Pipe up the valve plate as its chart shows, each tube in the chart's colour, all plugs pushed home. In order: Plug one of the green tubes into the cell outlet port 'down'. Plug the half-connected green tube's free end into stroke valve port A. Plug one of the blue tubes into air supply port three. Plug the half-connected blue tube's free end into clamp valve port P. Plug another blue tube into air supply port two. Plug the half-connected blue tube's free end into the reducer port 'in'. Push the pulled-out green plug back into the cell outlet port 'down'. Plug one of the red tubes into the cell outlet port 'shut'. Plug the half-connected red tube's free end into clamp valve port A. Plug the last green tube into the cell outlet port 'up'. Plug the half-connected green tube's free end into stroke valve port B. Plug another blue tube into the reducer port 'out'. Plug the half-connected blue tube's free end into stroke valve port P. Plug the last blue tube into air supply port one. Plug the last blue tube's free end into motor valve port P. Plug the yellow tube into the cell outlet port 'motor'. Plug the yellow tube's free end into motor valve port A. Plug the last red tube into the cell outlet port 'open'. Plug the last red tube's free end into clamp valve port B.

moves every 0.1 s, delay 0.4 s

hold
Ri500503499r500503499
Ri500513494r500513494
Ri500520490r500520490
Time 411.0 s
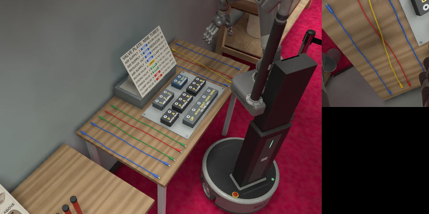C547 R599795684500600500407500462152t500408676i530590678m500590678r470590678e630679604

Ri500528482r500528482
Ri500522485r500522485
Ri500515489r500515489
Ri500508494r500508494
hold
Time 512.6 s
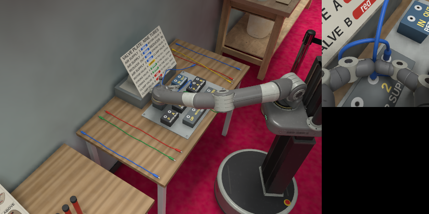C547 R501849608504561579600501494000t500487659i530612667m500508662r470612667e576769506

Ri500498501m500485491r500501500
Rt500510495i500498502m500484491r500500501
R501508501i500498502
Rt500511494i500498501m500483490r500501499
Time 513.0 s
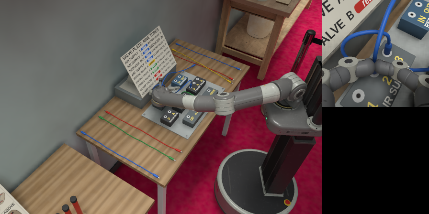C547 R501849606504561579600500494000t500487659i530613666m500508661r470611667e577770505

Ri500499500m500482489r500505496
Rm500481489
R501510502t500512493i500498501m500481488r500500499
R502511503i500497502m500480488r500498501
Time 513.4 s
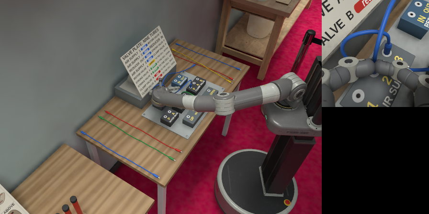C547 R501849606504561579600500494000t500487658i530612667m500508662r470610669e577770505

R502513503t500513493i500496503m500479487r500496502
R502515502i500497502r500495503
R502517502t500513492i500497502m500478486
R502518502t500514492m500477485r500497502e502521497
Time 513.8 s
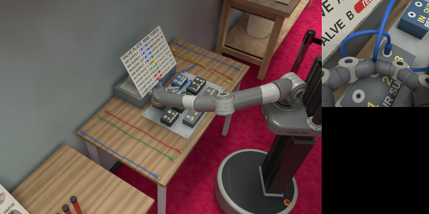C547 R501849606504561579600501494000t500487658i530610668m500508661r470611667e577770505

R501516503i500497501r500497502e502522497
R501514502t500515492m500476485
Rt500515491i500498501m500475484r500497501
Ri500498501m500475483r500498501
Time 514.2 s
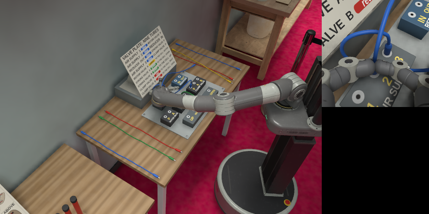C547 R501850606504561579600501494000t500488658i530606671m500508661r470606670e577773504

R502513502t500516491m500474483r500498501
R502509502t500516490i500498501m500473482r500498501
R502504503
R501504503t500511493i500505498m500482487r500505498
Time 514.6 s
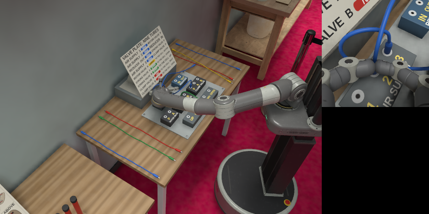C547 R501850606504561579600501494000t500488658i530603672m500508661r470603672e577774504

R501504503t500500497i500516490m500498495r500514492
Rt500493499i500519487m500509498r500516490
Rt500491500i500516489m500511499r500518486
Rt500490502i500511491m500512501r500508494
Ri500506495m500507501r500509493
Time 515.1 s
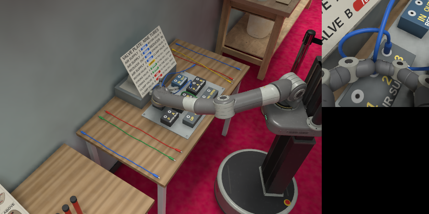C547 R501850606505561579600500494000t500488658i530605672m500508661r470604672e577774504

Rt500497501m500502500r500510492
Rt500501500m500499500r500512491
Rt500501500r500513489
Rr500515488
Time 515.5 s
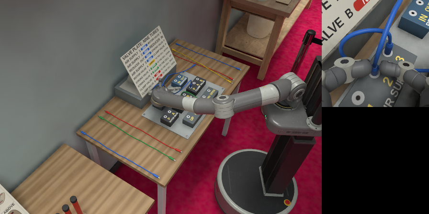C547 R501851607505561579600500494016t500480657i530623659m500519660r470612667e577774504

Rr500517485
Rr500521482
Rr500521481
Rr500521480
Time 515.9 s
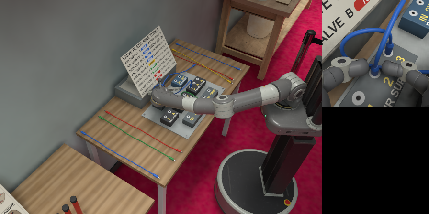C547 R501851607505561579600500494017t500479658i530624657m500519660r470613666e577774504

Rr500521480
R505501499r500523478
Rr500524477
Rr500525475
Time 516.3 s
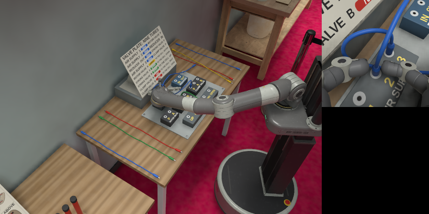C547 R500851607504561579600500495017t500479658i530624657m500519660r470614665e577774504

R505499496r500526474
R502489488r500527473
R497477476499501499500r500528471
R488468466497501499500r500526472
